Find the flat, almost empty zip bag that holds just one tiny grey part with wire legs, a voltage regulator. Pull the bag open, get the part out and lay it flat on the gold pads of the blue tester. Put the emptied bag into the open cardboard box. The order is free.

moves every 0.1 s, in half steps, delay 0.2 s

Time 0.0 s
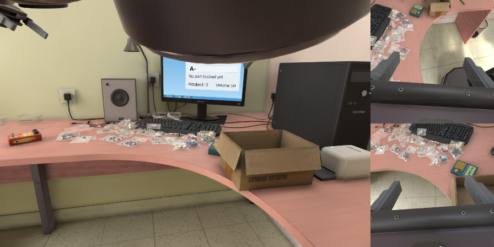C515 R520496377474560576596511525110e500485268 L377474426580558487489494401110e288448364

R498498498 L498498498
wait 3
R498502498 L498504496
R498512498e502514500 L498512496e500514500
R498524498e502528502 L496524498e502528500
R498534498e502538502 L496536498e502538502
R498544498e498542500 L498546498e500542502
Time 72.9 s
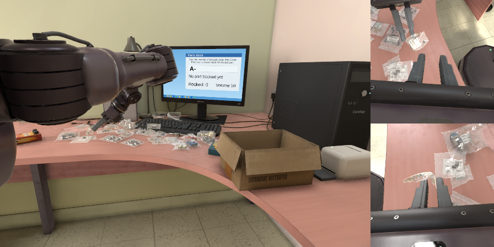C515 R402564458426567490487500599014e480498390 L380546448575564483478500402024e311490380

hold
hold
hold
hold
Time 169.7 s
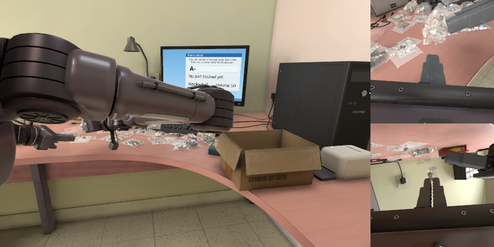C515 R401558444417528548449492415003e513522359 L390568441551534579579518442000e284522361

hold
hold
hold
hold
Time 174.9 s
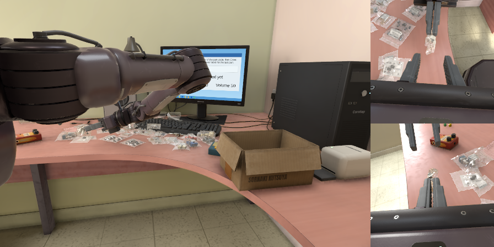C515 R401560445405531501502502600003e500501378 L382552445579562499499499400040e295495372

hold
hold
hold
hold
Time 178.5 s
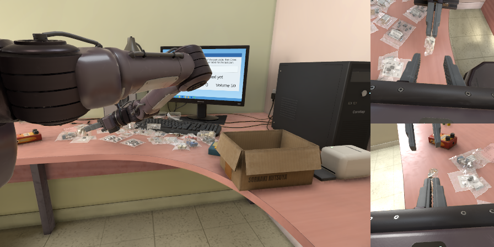C515 R401560445408538507510505599003e501498376 L383554444581558503503501400040e292498370

R496506502485524474500 L505518491504484484538
R496504502487524474500 L505516491502484486500
R496504502487524474500 L503514490502484486500
R496504502485524474500 L503516490504486486500
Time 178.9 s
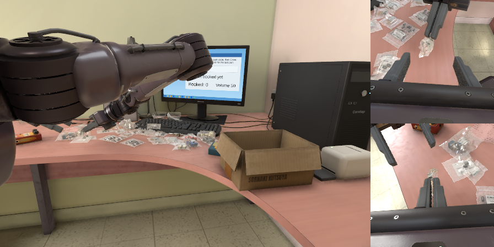C515 R400562446419557517529512595003e500492376 L384558442586549515516501401084e285507365

R496502500485524474500 L503516492504486486500
R496502500485522474500 L503518492504484486500
R498502500487522474500 L503518490504484484500
R498502500487524474500 L505516491504486484500e492524485
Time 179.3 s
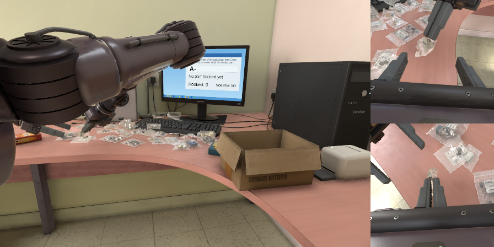C515 R399563447439575523550515585003e494485379 L385562441588538528529502404084e281514360

R498502498485524476500 L503516490502486486500e494524485
R498502498485524476500 L503514490501486488500e496528485
R498502498487524474500 L503510492503490492500
R498500498487524474500
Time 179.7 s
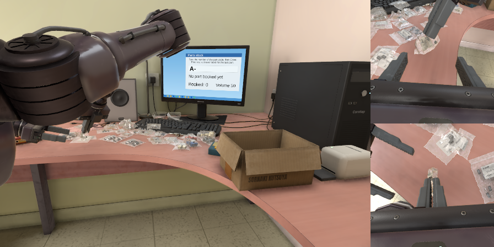C515 R398564446459588524568512572003e484478383 L386566439588529537539500408084e279520355

R498500498485524476500
R498500498485524476500
R498500496487524474500
R501498494487522476500 L500498498
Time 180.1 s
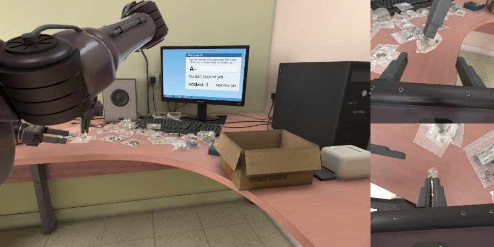C515 R398564446481596519582505557003e469474387 L386566439588528538540500408084e279521355

R500498496492512485500
hold
hold
hold
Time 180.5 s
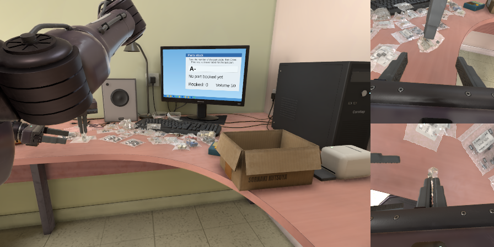C515 R397564446491598515586500551003e459472389 L386566439588528538540500408084e279521355

hold
hold
R502500498
R504500498
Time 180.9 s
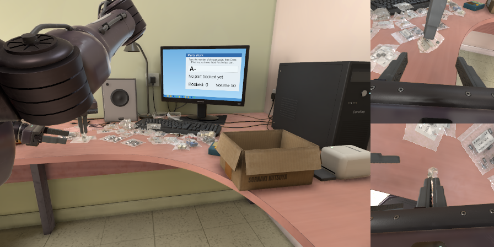C515 R398564446491598515586500551003e459472389 L386566439588528538540500408084e279521355

R504500498
hold
hold
hold
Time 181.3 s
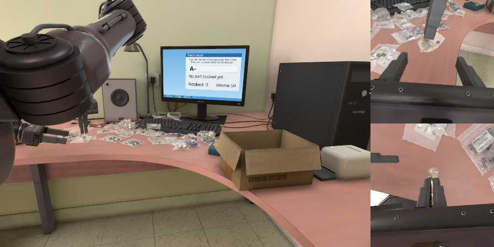C515 R398564446491598515586500551003e459473389 L386566439588528538540500408084e279521355

hold
hold
L492494495495500509486
L483490494492500519500
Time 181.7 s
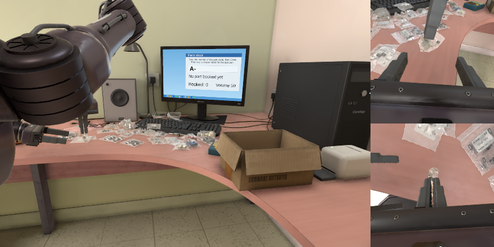C515 R398564446491598515586500551003e459473389 L385566439588529538540500408084e279521355

L479488492491500523500
L479490492491500523500
L479488492492500521500
L481488494492500521500
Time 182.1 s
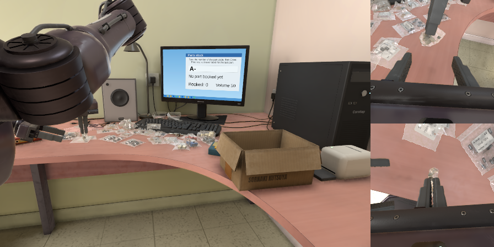C515 R398564446491598515586500551003e459473389 L381564437582544536540500408070e277514354

L489492495494500513500
hold
hold
hold
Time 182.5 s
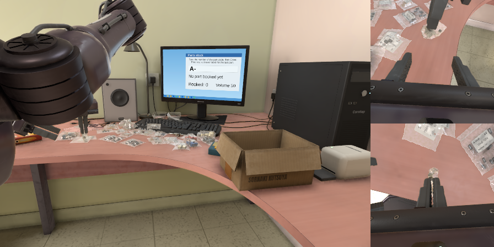C515 R398564446491598515586500551003e459473389 L378563437578553534540500408070e277510355

hold
hold
L504498498
hold
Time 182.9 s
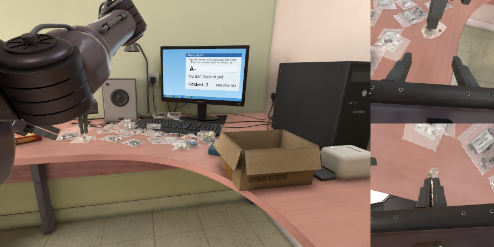C515 R398564446491598515586500551003e459473389 L378563437578553534540500408070e277510355

hold
hold
R502498498497536506500e496508504 L502498498
R502498498495572511500
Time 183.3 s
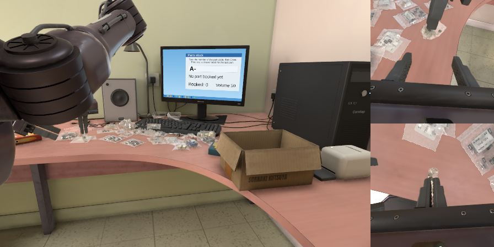C515 R398564446491598515588501547003e459473389 L379563437578553534540500408070e277510355

R502500498492582513500
R502500498492582513500
R500498498492582513500
R500498496494582513500
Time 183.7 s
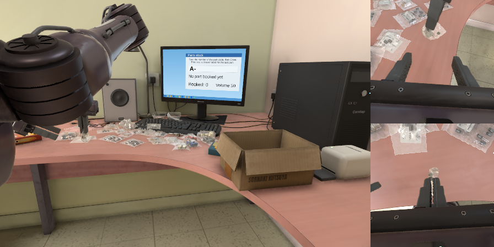C515 R398564446491598515599510494003e461477390 L379563437578553534540500408070e277510355

R502500496494582513500e503518506
R502500498492580513500
R500498498492582513500
R500498498492582513500e496510504
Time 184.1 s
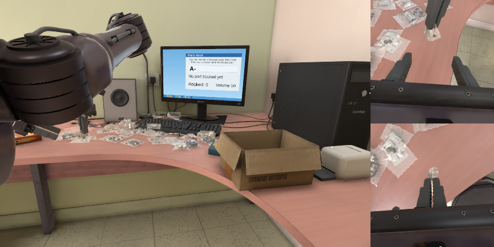C515 R398564446491598515575517436003e463481392 L379563437578553534540500408070e277510355

R502500498492582513500e494500501
R500498498494582513500
R500498496495582511500e494502501
R502498498492582513500
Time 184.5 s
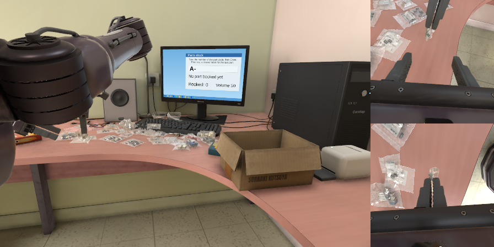C515 R398564446491598515520517403003e463483392 L379562437578553534540500408070e277510355

R500498498492582513500e494500501
R502500498492582513500e494500501
R502498498494582513500e494496499
R502498498494582513500
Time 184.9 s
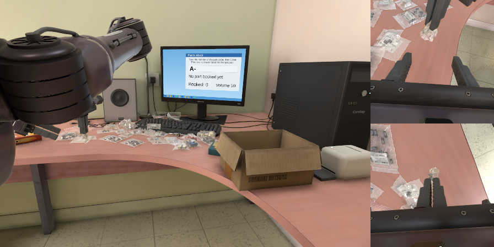C515 R398564446492599515457510410003e463482392 L379563437578553534540500408070e277510355

R500498498492582513500e496504502
R502500498492576513500e492496501
R500498498497546508500
R500498496500516502500
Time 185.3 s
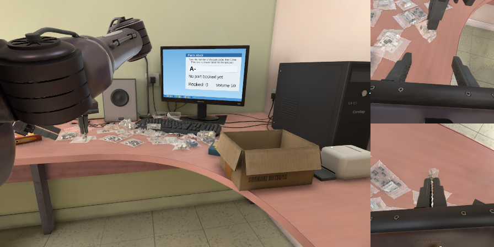C515 R398564446491599515411499455003e462482392 L379563437578553534540500408070e277510355

hold
hold
R502500498
hold
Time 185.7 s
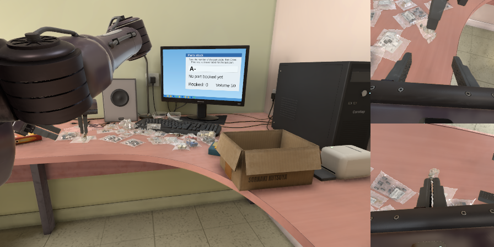C515 R398564446492599515409499458003e462482392 L379563437578553534540500408070e277510355

hold
hold
hold
hold
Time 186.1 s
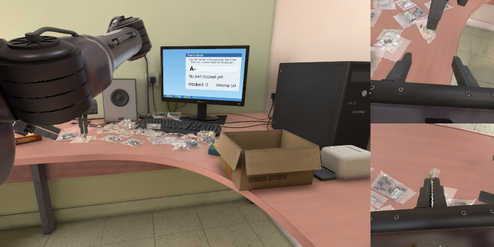C515 R398564446492599515409499458003e462482392 L379563437578553534540500408070e277510355

hold
hold
hold
hold
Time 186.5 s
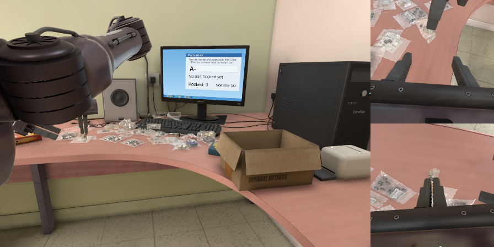C515 R398564446492599515409499458003e462482392 L379563437578553534540500408070e277510355

hold
hold
hold
hold
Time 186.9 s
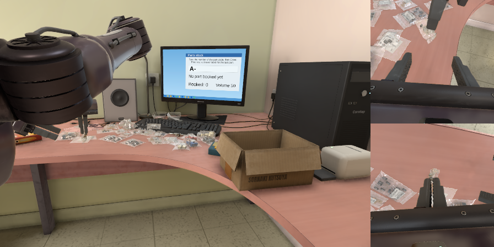C515 R398564446492599515409499458003e462482392 L379563437578553534540500408070e277510355

hold
hold
hold
hold
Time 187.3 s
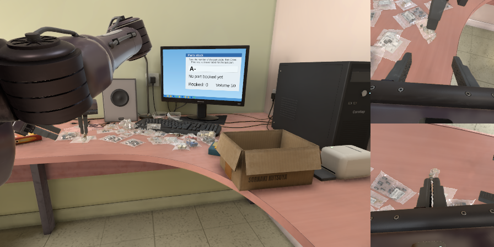C515 R398564446492599515409499458003e462482392 L379563437578553534540500408070e277510355

hold
hold
hold
hold
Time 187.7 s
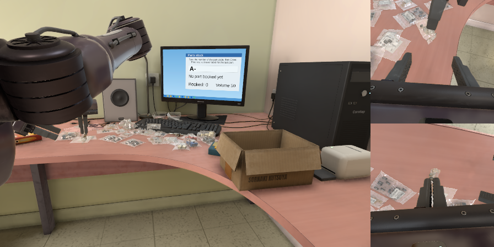C515 R398564446492599515409499458003e462482392 L379563437578553534540500408070e277510355

hold
hold
hold
hold
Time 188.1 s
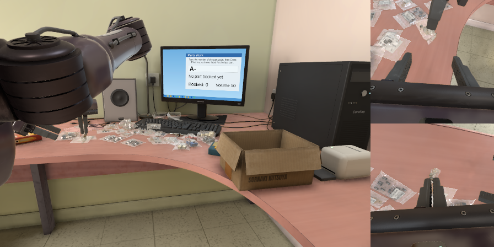C515 R398564446492599515409499458003e462482392 L379563437578553534540500408070e277510355

hold
hold
hold
R502502496494508513500 L504502500498502504500
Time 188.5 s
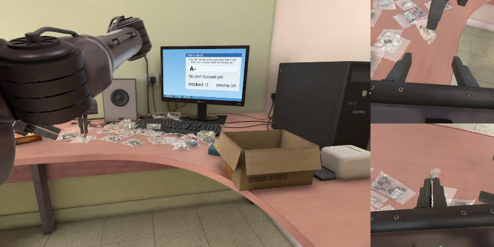C515 R398564446492599515409499458003e462482392 L379563437578553534540500408070e277510355

R502504496491516525500 L506504503497502508500
R506504497490520531500 L510504503497502510500
R504504496490520531500 L510504503497502510500
R502504496490518531500 L508504501497502510500
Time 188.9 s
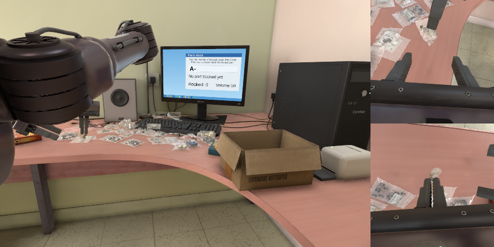C515 R398565446475596511407479470003e471486391 L380564438575558531539500408070e279509358

R502504496490518531500 L506506501497502510500
R502502496489520529500 L506504503497502510500
R502504498489520529500e542530485 L506504503497502510500
R502508496490520531500 L508504503495504509500
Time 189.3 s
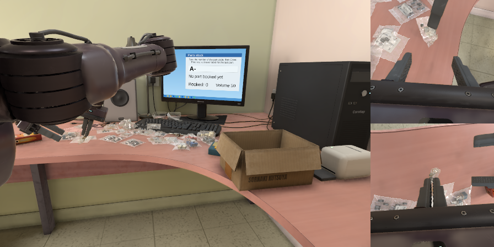C515 R399566446458590508410459484003e482494388 L381565438572563529537500407070e282507361

R506510497490520531500 L506504503495502509500
R508516497491518529500 L506504503497502510500
R511524495491518529500 L506504501497502508500
R511528493488520531500 L504502500
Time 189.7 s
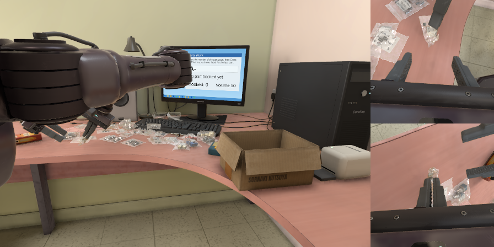C515 R400569445440579509420439501003e493503383 L383566439568569525535500406070e286504365

R511528495491518529500 L500500498500500502500
R506516497496510518500
R502504498 L500498498
hold
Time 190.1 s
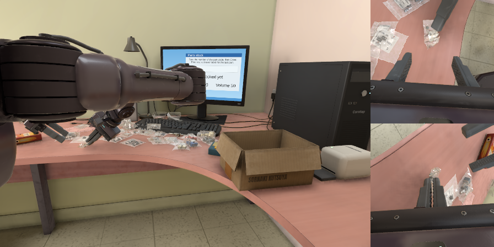C515 R402575445427567512435426514003e500511377 L383567440566571525535500406070e287504366

hold
R500498498
hold
L498498498
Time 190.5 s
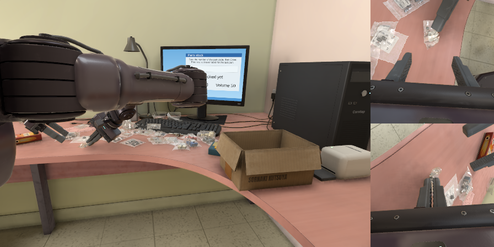C515 R402575445427567513435426514003e500512377 L383567440566571525535500406070e287504367

R498498498
hold
hold
hold
